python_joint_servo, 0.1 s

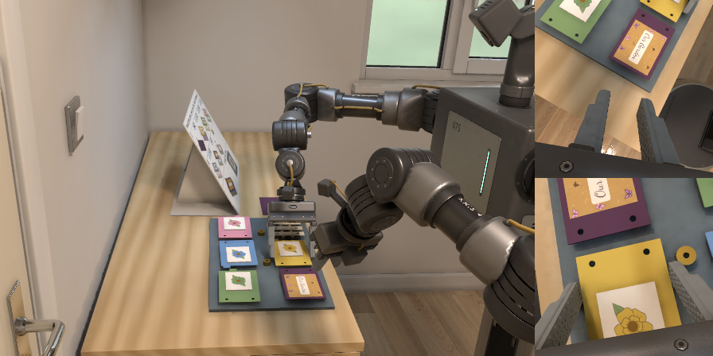R joints 86 34 -95 112 -53 0 -100, 488 -79 848, 4 52 -85, 100 -7 0, 84. L joints 88 51 -70 122 -71 10 -89, 482 179 976, 14 -55 -82, -97 -26 1, 28. Torso joints 656. Base. Camera 747 1015 1483, -16 -91 -37, -99 16 4
right.servo_j([1.508, 0.600, -1.666, 1.953, -0.921, -0.007, -1.753])
right.gripper.move(0.084)
left.servo_j([1.529, 0.885, -1.220, 2.131, -1.244, 0.176, -1.560])
left.gripper.move(0.028)
torso.move(0.656)
base.move(0.000, 0.000, 0.000)

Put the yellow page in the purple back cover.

right.servo_j([1.550, 0.604, -1.677, 1.972, -0.920, 0.015, -1.722])
right.gripper.move(0.078)
left.servo_j([1.534, 0.886, -1.217, 2.132, -1.246, 0.181, -1.556])
torso.move(0.653)
